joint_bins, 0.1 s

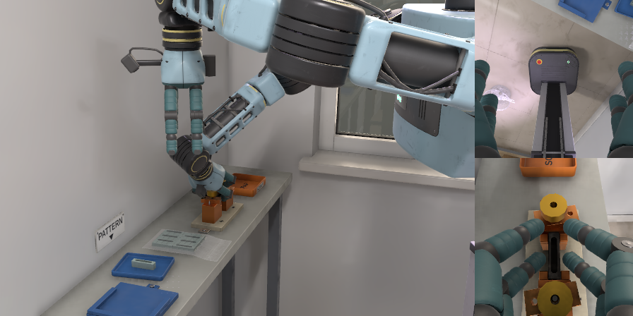R joints 64 53 -100 74 52 -97 -123, 407 -510 73, -32 -70 -64, -91 41 1, 16, tips 19 -16 131, 19 16 131, -19 17 131, -19 -16 131. L joints 103 13 -88 78 -79 97 -23, 485 1 360, 0 0 -100, 0 -100 0, 112, tips 19 66 131, 19 -66 131, -19 -66 131, -19 66 131. Torso joints 788. Base. Camera 478 938 618, -8 -95 -30, -100 8 1

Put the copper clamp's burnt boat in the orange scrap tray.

128 128 128 128 128 128 128 21 128 129 128 128 127 128 128 127 128 128 129 128 128 128 128 128 128 128 128 255 128 128 128 128 128 128 128 128 128 128 128 128 128 128 128 128
